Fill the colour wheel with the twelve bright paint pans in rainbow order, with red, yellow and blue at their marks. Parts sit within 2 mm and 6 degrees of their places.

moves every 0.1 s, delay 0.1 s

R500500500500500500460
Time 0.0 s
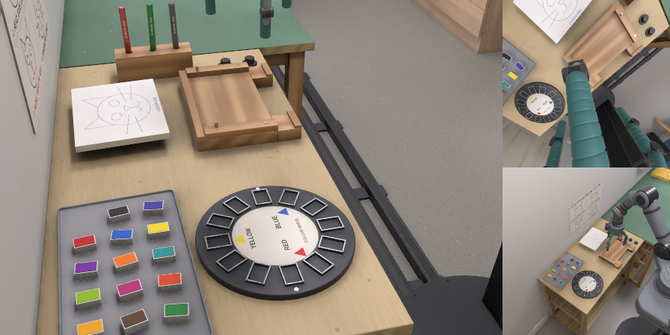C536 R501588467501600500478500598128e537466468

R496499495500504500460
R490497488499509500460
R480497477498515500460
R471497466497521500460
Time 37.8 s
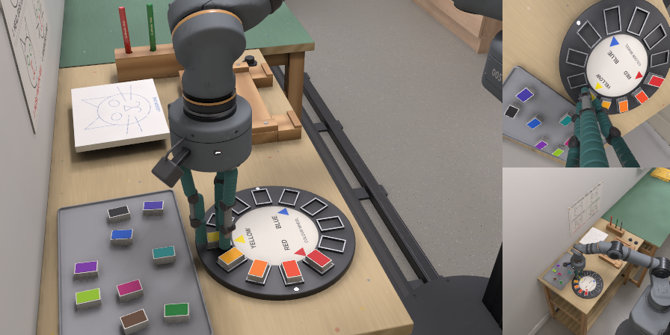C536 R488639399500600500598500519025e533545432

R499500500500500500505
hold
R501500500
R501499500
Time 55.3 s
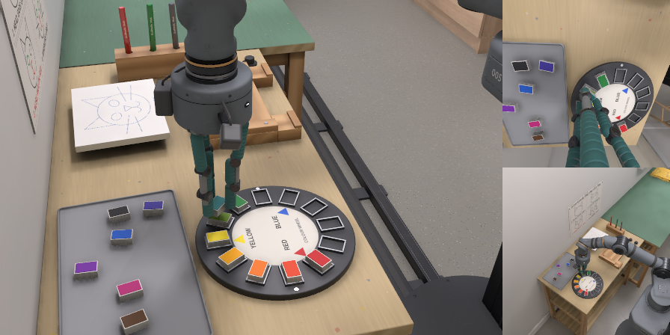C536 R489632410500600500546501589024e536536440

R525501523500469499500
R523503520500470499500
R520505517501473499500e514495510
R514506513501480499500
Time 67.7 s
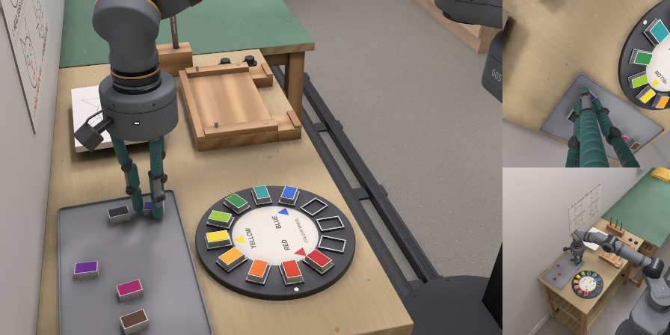C536 R463640418500600499600500506025e516551439

R500501500500500500496
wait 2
R500494500
R502487500500499500500
R510484500500496500500
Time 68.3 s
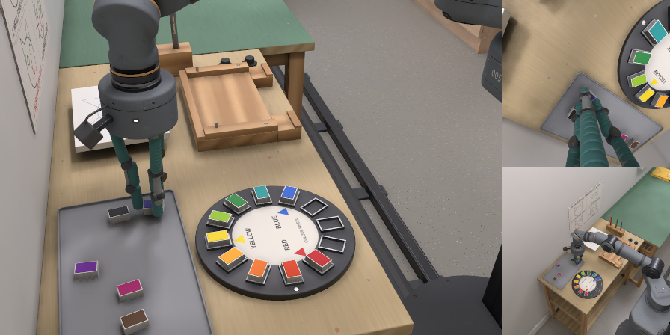C536 R463639418500600499600500507025e517551439

R521485500500492500500
R536488500500488499500
R548491500500484499500e535479512
R558495500500482499500
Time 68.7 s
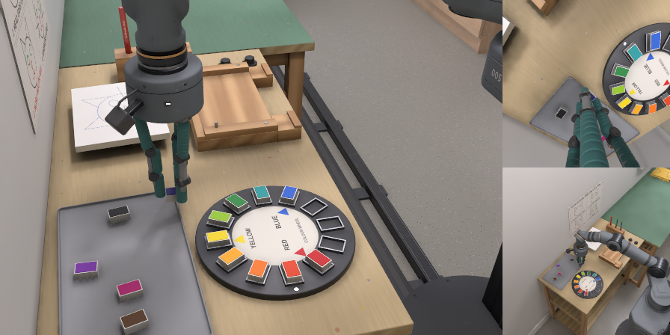C536 R477633418499600500597501524025e529540443

R565497500500481499500
R567500500500481499500
R565502500500481498500
R560504500500481498500
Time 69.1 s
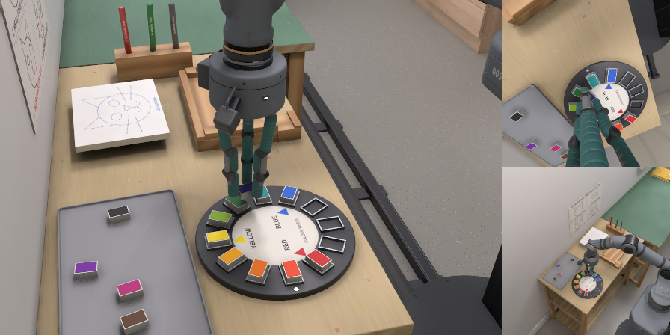C536 R506632418499600499586501551025e550529447

R551504499500483498500
R538505499501487498500
R524505500501492499500
R511504500500497499500
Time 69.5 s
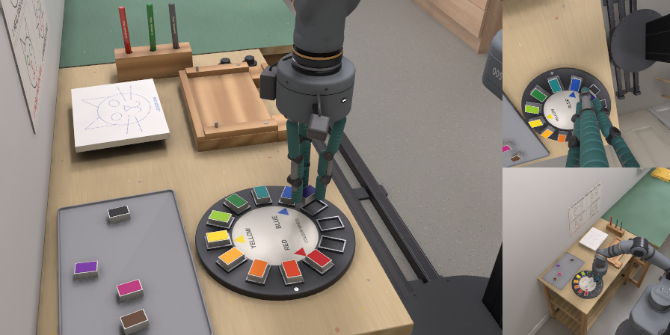C536 R522634418500600500575500566025e559524447

hold
hold
hold
R500500500
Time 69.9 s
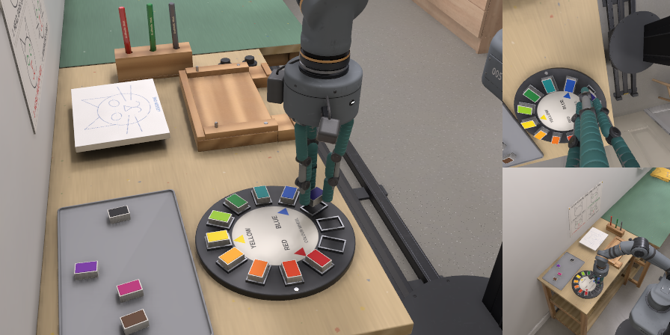C536 R524635418501600500574500567025e561524447

R500501500
R500504500
R499507500500500501500
R499508500
R500507500
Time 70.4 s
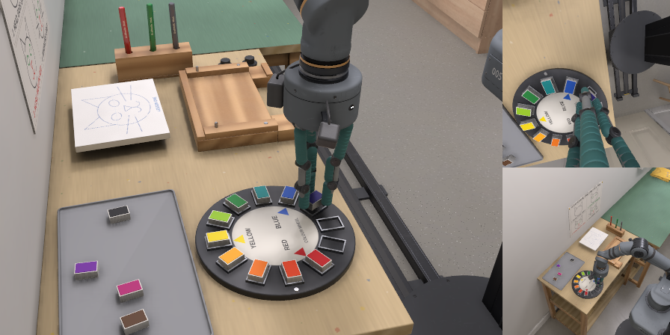C536 R523637418500600500574500567025e560525446

R500505500
R500503500
R500502500
hold
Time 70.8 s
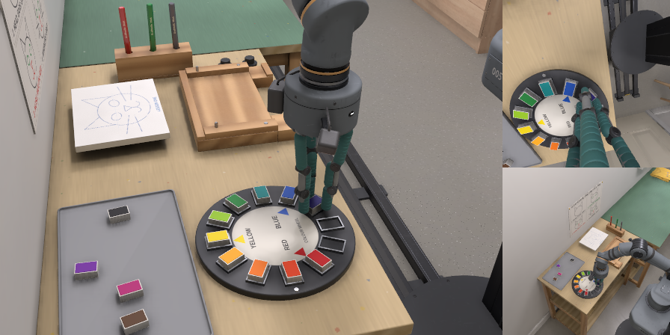C536 R523639418500600500574500567025e560526446

hold
R500500500500500500510
R500500500500500500505
hold
hold
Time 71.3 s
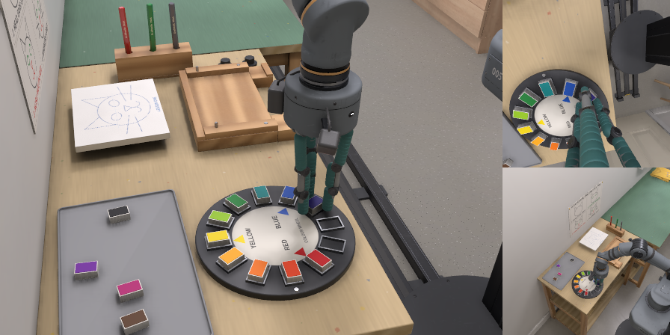C536 R524639418500600500574500567030e560526446

R500496500
R500489500
R495487498500501500504
R487491495499503500500
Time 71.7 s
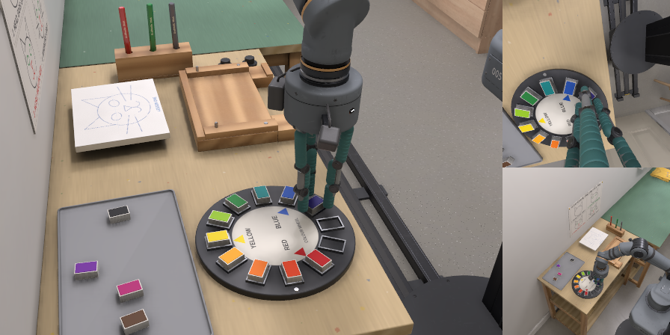C536 R523636418500600500574500567030e561525446

R475495490499506501500
R464497485499509502500
R454497481498510503500
R446498478498511504500
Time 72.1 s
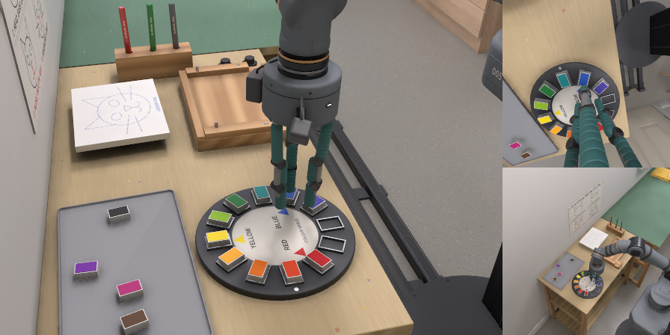C536 R513633414498600498580502561034e554527445

R443499476498511504500
R442500476498511504500
R442500476498512504500
R442500476498512505500
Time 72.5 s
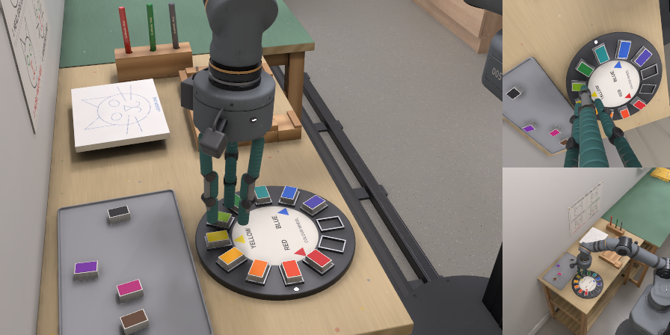C536 R486633403493600496589508544034e534538436

R441500476498511505500
R442501477498511505500
R445502478499511505500
R452504480499510505500
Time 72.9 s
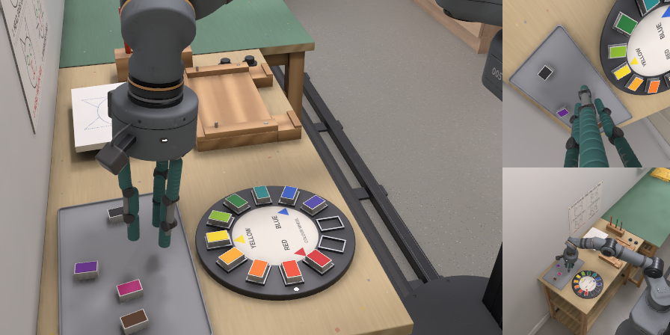C536 R464633394488599495595512530034e522546427

R461505484499508505500e482530475
R471505490500506504500
R482504494500504503500
hold
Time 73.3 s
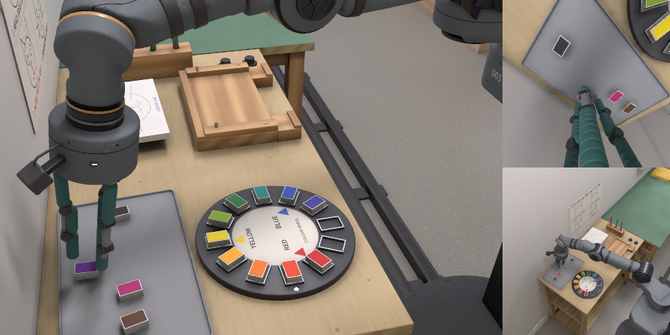C536 R446635386483599496597517517034e512558413

R497500500
hold
hold
R500505499
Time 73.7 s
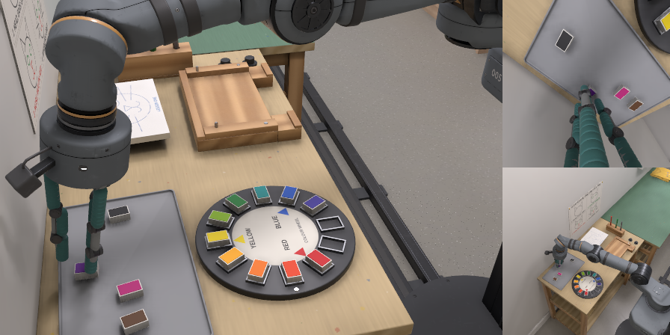C536 R445636386482598496597518516034e512559413

R499510500
R499510501
R499508500
R500505500
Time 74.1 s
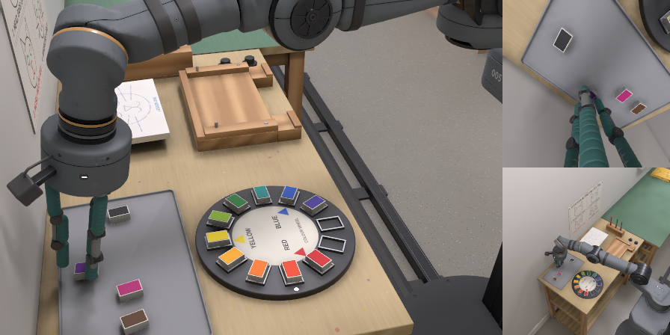C536 R445639386482598496597519516034e512561413

hold
hold
R500500500
R500500500500500501488
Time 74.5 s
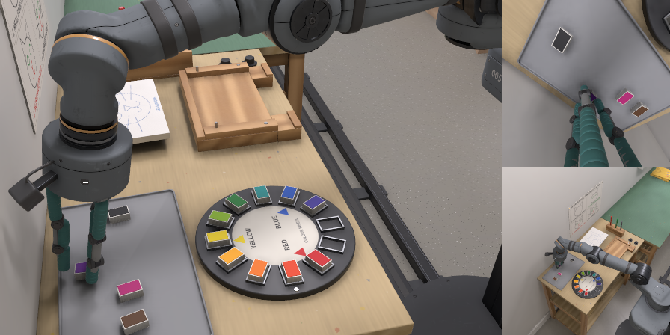C536 R445640386482598496597519516034e512562413

hold
hold
hold
R500501499
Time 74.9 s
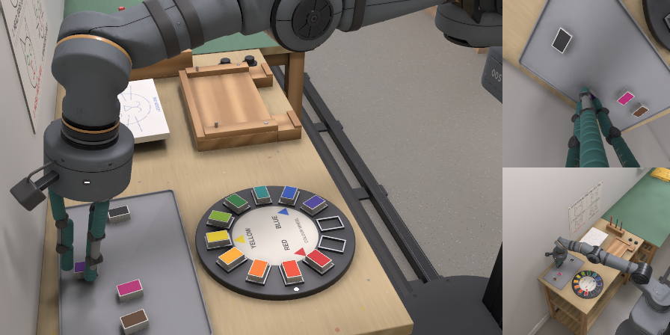C536 R445640386481598496597519516025e512561414

hold
hold
hold
R500494500
R501487501
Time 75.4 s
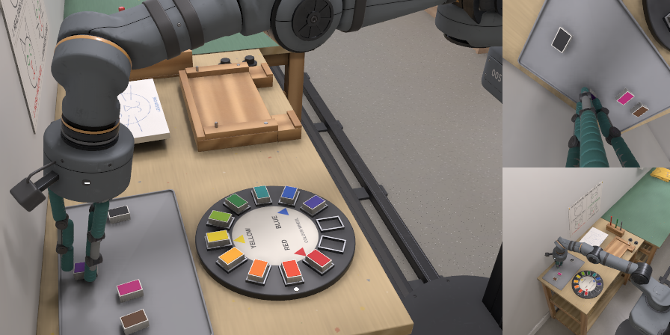C536 R445640386481598496597519516024e512561413

R509484503
R519485505
R530488509e518473521
R538492511500500499500e524466522
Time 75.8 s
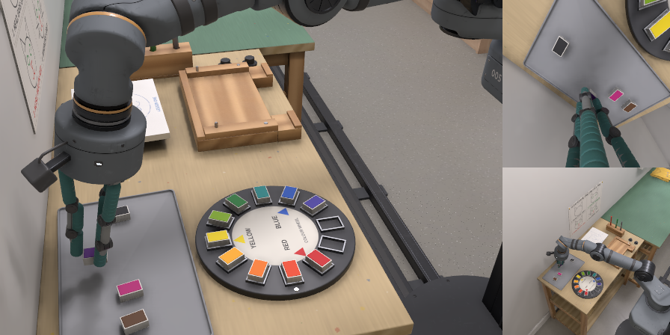C536 R450633388480598497597520516024e515555417

R548495512e532463523
R557497514500499499500
R562498516
R564499517500499498500
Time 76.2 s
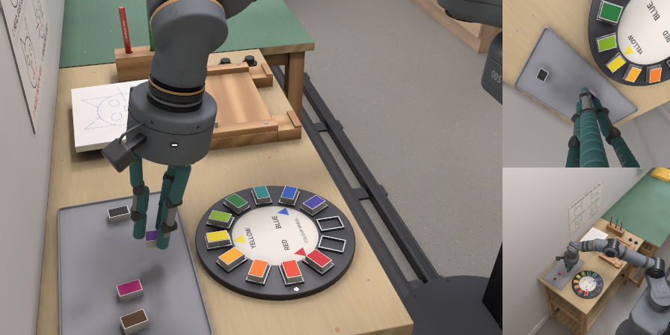C536 R475631395480598497597520516024e535537431

R562501516500499498500
R561501516
R563501516500499498500
R562501516
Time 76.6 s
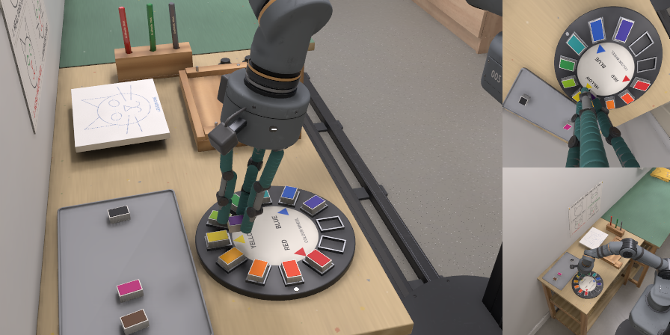C536 R503631402480598496596520517024e554526439

R558503515501499499500
R551505513
R540506510501499498500e518485502
R527506507e507488499
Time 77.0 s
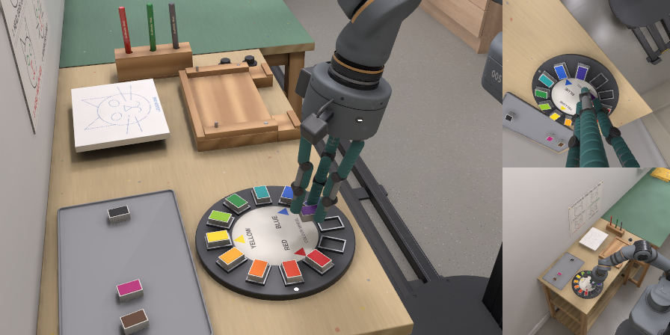C536 R525633408480598496596520518024e569519442

R514506504e501493498
Re499498499
hold
hold
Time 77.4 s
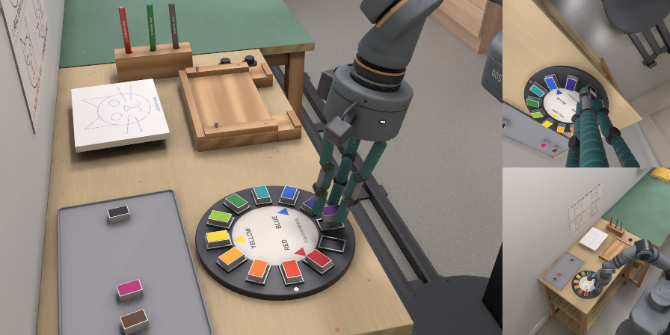C536 R529634409481598496596519519024e569517442

hold
R500504500
R500507500
R499508500
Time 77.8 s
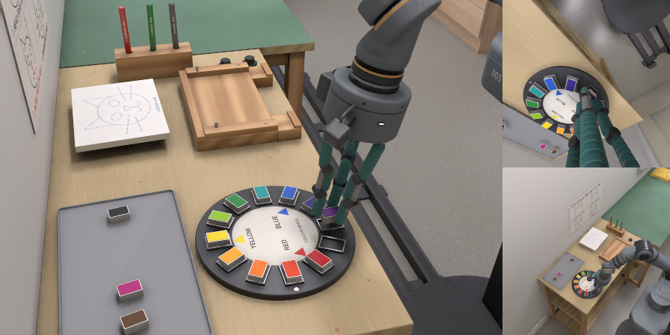C536 R529636409482598497596519519024e569518441

R499506500
R500505501
R500504500
hold
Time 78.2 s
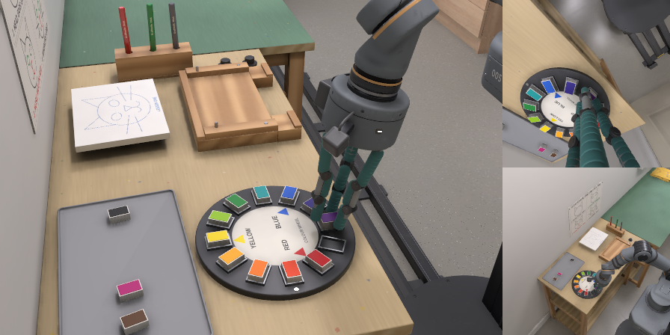C536 R529638409482598497596519519024e568520440

hold
R500500500
hold
R500500500500500500506
hold
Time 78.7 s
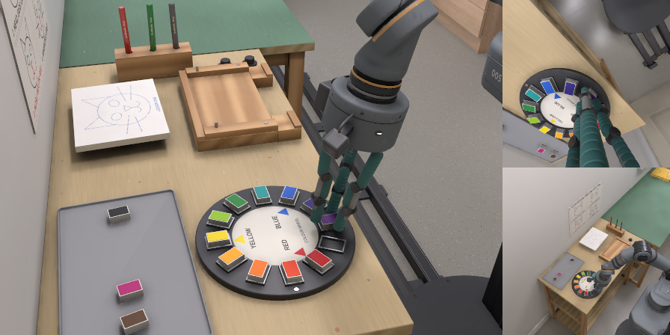C536 R529638409482598497596519519026e568520440

hold
hold
R500499500
R500493500
R499487500500500500503
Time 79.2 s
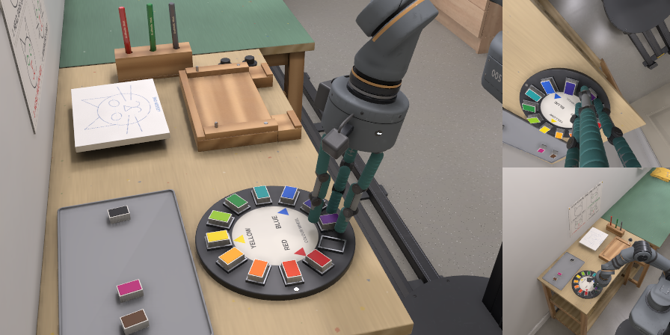C536 R529638409482598497596519519031e568519441

R492489496500499499500
R482494491500498498500
R467497484501497498500
R456498479501496497500
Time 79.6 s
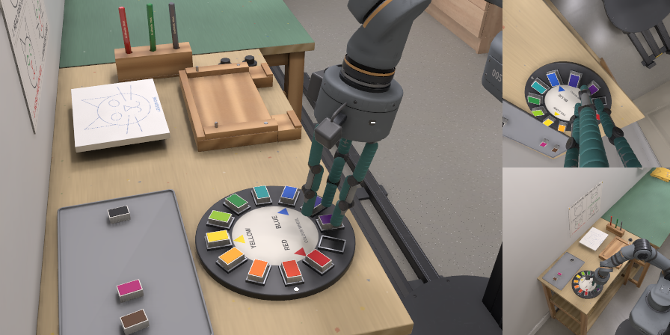C536 R525634407483598496596517520034e565518441

R449499475501495497500
R443499473500495497500
R441499473500495498500
R440500473501495498500
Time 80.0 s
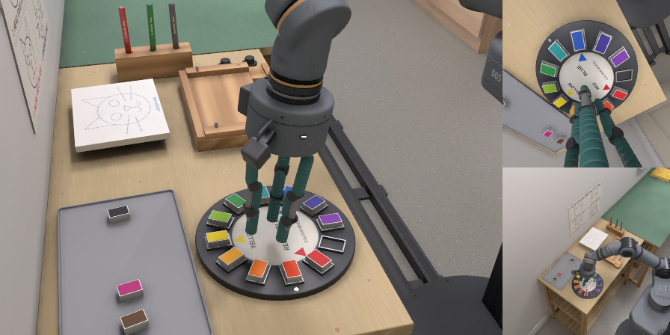C536 R500633395490599496595511528034e542528430

R443501474501496498500
R444502474501496498500e459535471
R449503477501496499500e465535471
R457504481501496500500e471536472
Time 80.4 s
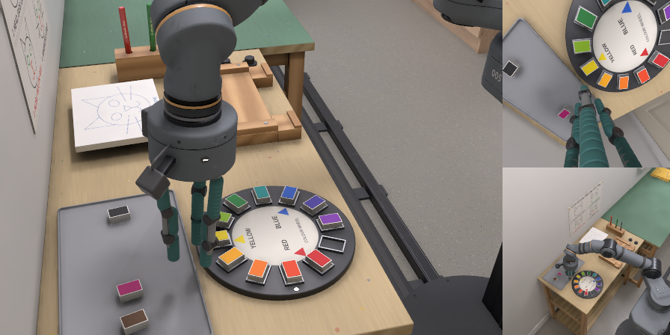C536 R476633383496600497594505535034e523543417

R464505485501497500500e477536474
R472505489500498500500
R482505493500498501500
hold
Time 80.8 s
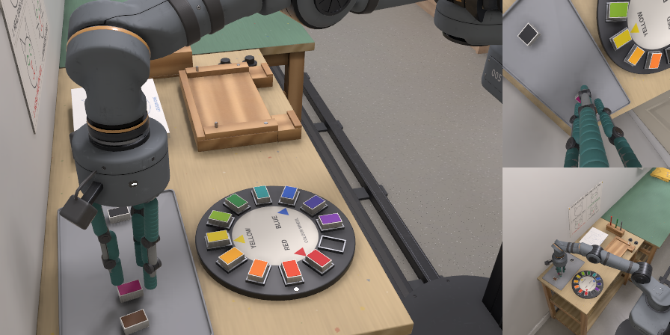C536 R463635377498600498592502538034e516554408

hold
hold
hold
hold
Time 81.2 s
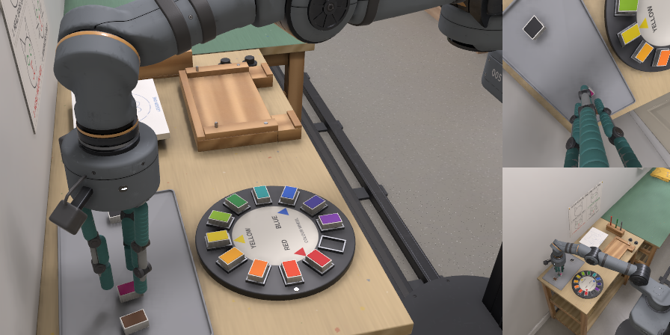C536 R461636377497600498592504539034e515555406

R500505500500501500500
R500510500
R499511499500501500500
R499508499
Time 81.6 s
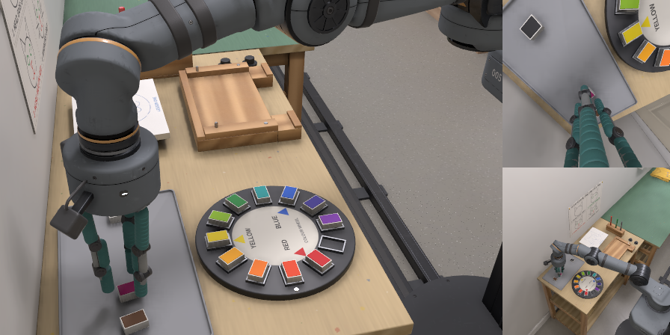C536 R461639377497600498592503539034e515558406

R500504500
R500502500
hold
hold
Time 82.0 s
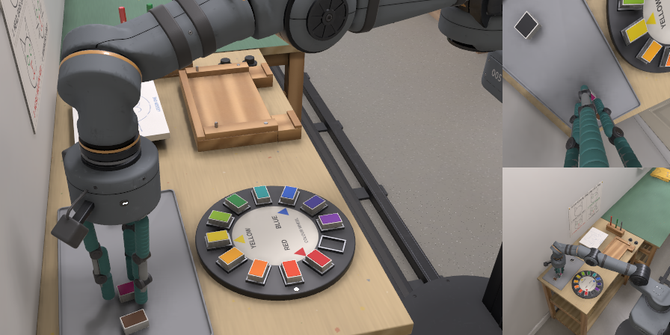C536 R461641377497600498592504538034e515558406

R500500500500500500488
hold
hold
hold
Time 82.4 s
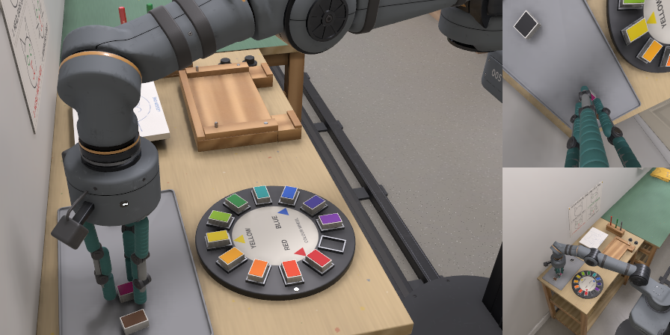C536 R461641377497600498592504538026e515558406

hold
hold
R500500500500500500496
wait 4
R500493500
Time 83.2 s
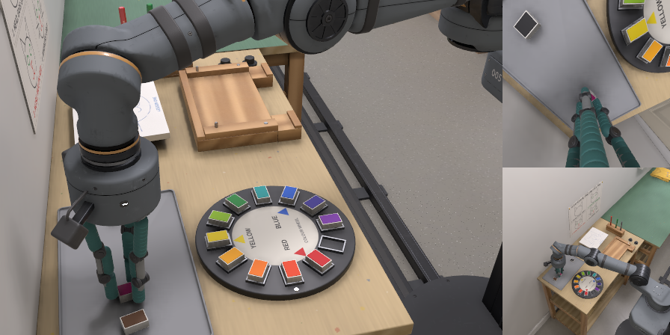C536 R461641377497600498592504538025e515558406

R501487500
R509485503500503499500
R519486506500507500500
R532489511500511500500e519465522
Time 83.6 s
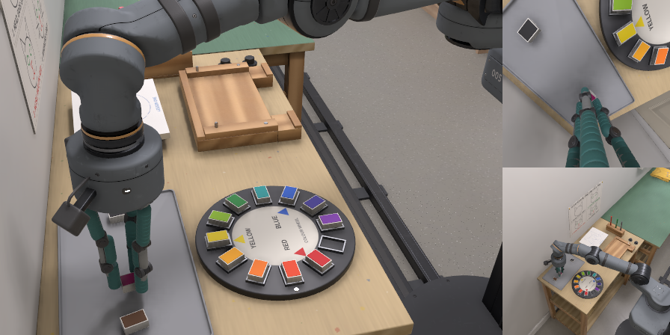C536 R465635378496600499594504534025e517551409

R544491515500513499500e527461525
R553494516500514499500e533467526
R559497518500516499500e537470525
R561499519500517498500e538473523
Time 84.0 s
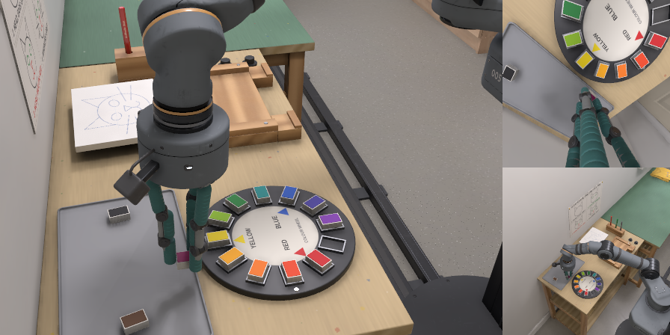C536 R483632384495600499599505515025e527539418

R560501519500516498500e537478520
R559502518501516498500e537480518
R558502518501516498500
R553503516500515498500
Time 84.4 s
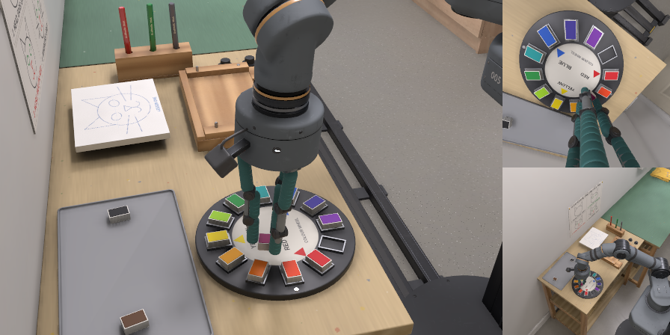C536 R512632393495600500599505487025e549526430

R547505514500513498500
R534506511501510499500
R521506507501507499500
R510503503
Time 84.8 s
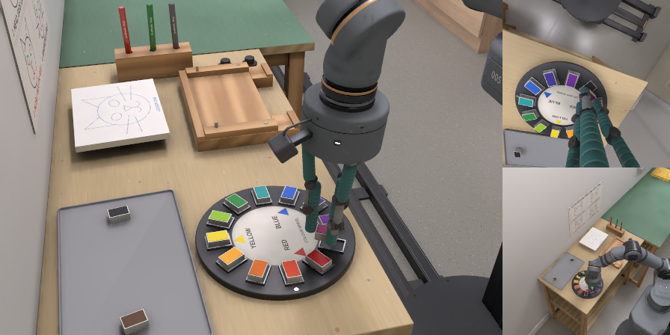C536 R528634398496600501596504471025e559522433

R503501500500501499500
hold
hold
R499504500500501500500
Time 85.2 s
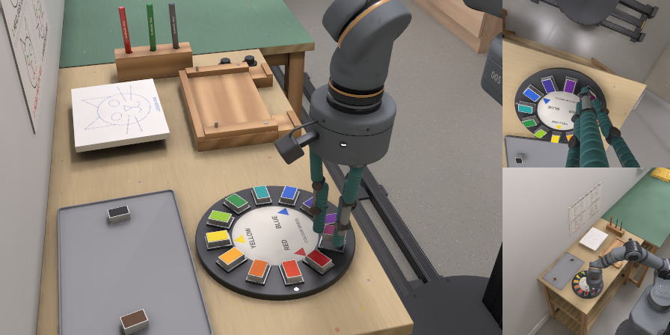C536 R528635398497600501595503470025e559522433

R499508500500502501500
R499508500
R500507500
R500505500
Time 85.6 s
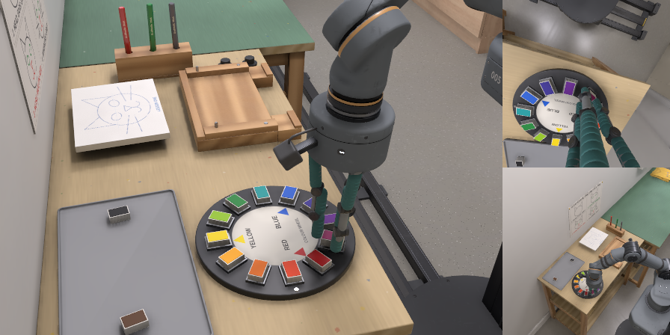C536 R528638398496600502595504469025e559524432

R500503500
R500502500
hold
hold
R500501500500501500510
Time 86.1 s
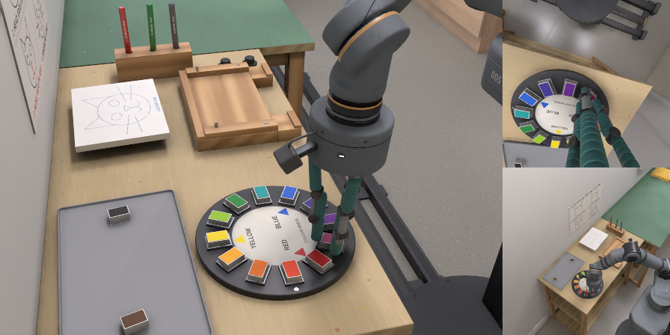C536 R528639398496600501595504469025e558524432

R500501500500501500505
hold
hold
R500496500
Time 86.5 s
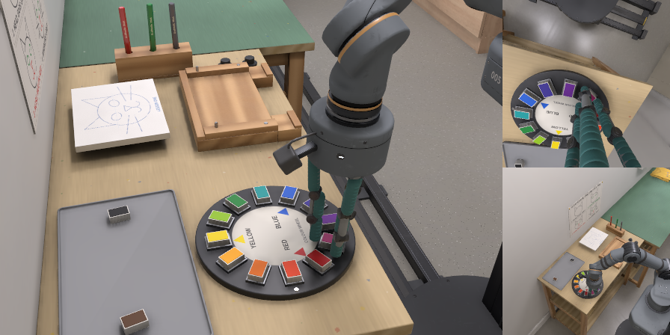C536 R528639398496600501595504468030e558524431

R500489500
R500475500501500500504
R500459500
R501451500500500499531
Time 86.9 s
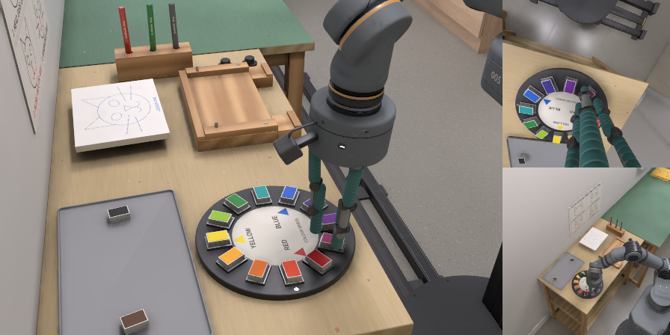C536 R528633398496600502595504468030e560521433

R501451501
R500463501
R500483500
hold
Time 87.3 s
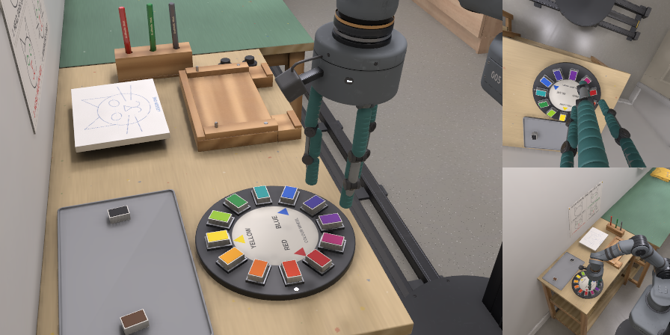C536 R528613398497600501595504468061e563511439

hold
hold
hold
hold
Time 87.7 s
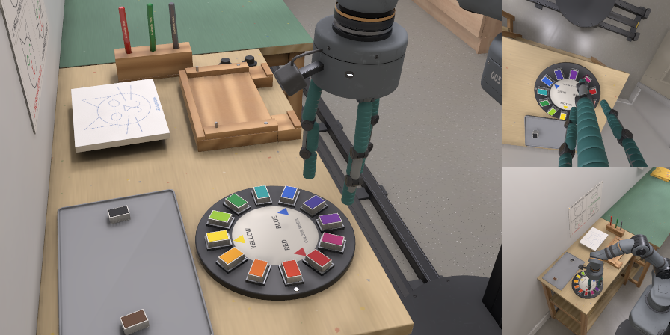C536 R528613398497600502595504468061e563511438

hold
hold
hold
hold
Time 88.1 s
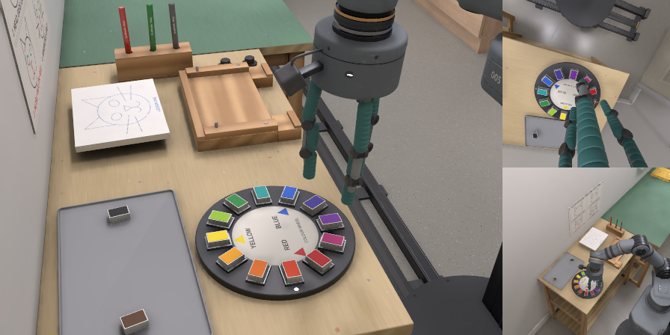C536 R528613398497600502595504468061e563511438

hold
hold
hold
hold
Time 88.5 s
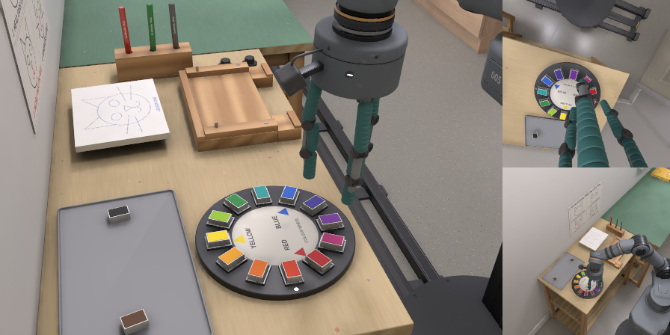C536 R528613398497600502595504468061e563511438

done
